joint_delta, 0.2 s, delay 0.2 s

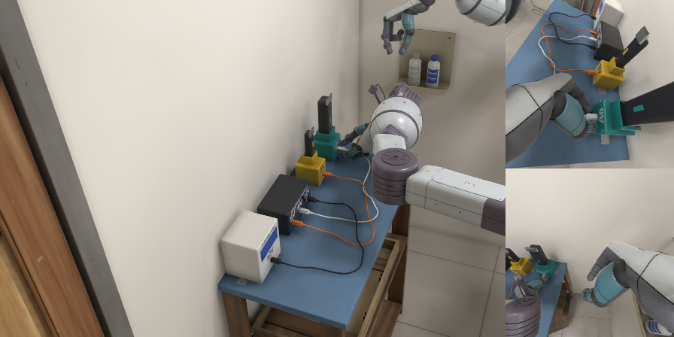R joints 147 91 -81 104 -84 84 -134, 620 -558 295, 1 42 -91, 92 -37 -16, 10, tips 22 37 153, 23 79 155, 9 55 92. L joints 125 -15 -96 77 -128 107 25, 750 -333 42, 74 -26 -61, 1 -91 41, 9, tips 21 -37 153, 23 -80 155, 9 -53 88. Torso joints 269. Base. Camera 461 1275 1233, 29 -74 -61, -95 -29 -10

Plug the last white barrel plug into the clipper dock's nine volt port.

R500500500501500500500501t500500500i500500500m500500499 L510506513535512526517499t500500500i500500500m500499504
